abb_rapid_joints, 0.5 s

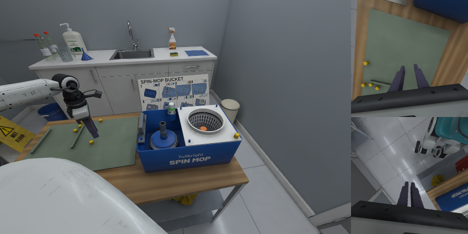R joints 115 64 -88 117 -68 105 -127, 361 -279 309, 0 2 -100, -6 100 2, 9. L joints 86 106 -96 96 -90 81 -33, 270 615 105, 0 0 -100, -39 -92 0, 32. Torso joints 388. Base. Head 34 40. Camera 140 48 566, 63 43 -64, 56 -83 0
T_ROB_R: MoveAbsJ [115.1,64.3,-88.3,117.5,-67.9,105.4,-127.1], vmax, fine, tool0;
T_ROB_R: g_MoveTo 8.7;
T_ROB_L: MoveAbsJ [86.5,106.0,-96.3,95.9,-89.9,80.5,-33.2], vmax, fine, tool0;
T_ROB_L: g_MoveTo 31.7;
Set_torso [387.8];
Set_base [0.0,0.0,0.0];
Set_head [34.3,40.2];

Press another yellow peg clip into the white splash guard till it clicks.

T_ROB_R: MoveAbsJ [115.1,64.2,-88.2,117.5,-67.9,105.5,-127.1], vmax, fine, tool0;
T_ROB_R: g_MoveTo 9.3;
T_ROB_L: MoveAbsJ [85.1,105.0,-104.3,84.8,-87.1,71.3,-41.6], vmax, fine, tool0;
